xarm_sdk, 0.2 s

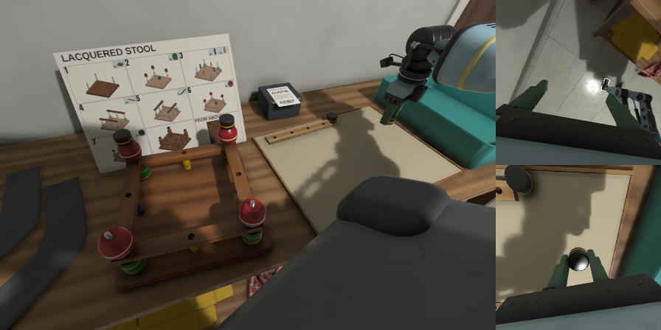R 364 -734 72, 0 -1 -100, -2 -100 1, 34. L 303 547 156, 0 0 -100, 0 -100 0, 110. Base. Head -39 47. Camera 190 -50 469, 53 -43 -73, -63 -78 0
right.set_servo_cartesian([364.3, -734.4, 72.3, 179.5, -0.2, -1.0])
right.set_gripper_position(266)
left.set_servo_cartesian([303.1, 547.4, 156.2, -180.0, 0.0, 0.1])
left.set_gripper_position(850)
base.move(0.0, 0.0, 0.0)
head.move(-38.9, 46.9)

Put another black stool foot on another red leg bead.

right.set_servo_cartesian([369.1, -685.7, 86.2, 180.2, -0.2, 5.0])
right.set_gripper_position(2)
left.set_servo_cartesian([303.2, 547.7, 156.0, -180.0, 0.0, 0.1])
base.move(-0.1, -0.1, 0.0)
